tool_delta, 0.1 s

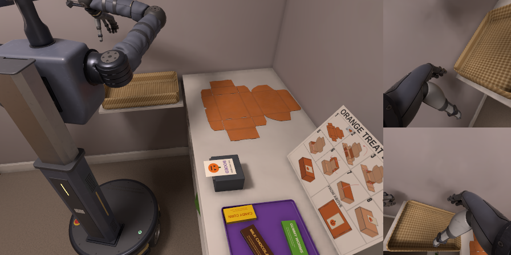R -455 449 1229, 0 100 -1, 18 1 98, 96, tips 15 -12 123, 21 106 124, 4 106 125, -13 107 122, -28 104 102. L -642 658 1224, 4 100 9, -42 9 -90, 96, tips 15 12 123, 21 -106 124, 4 -106 125, -13 -107 122, -28 -104 102. Base. Camera 1602, -2 67 74, 100 3 0

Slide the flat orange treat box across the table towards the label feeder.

R500496498499500500500 L501503498501500500500 B501500497
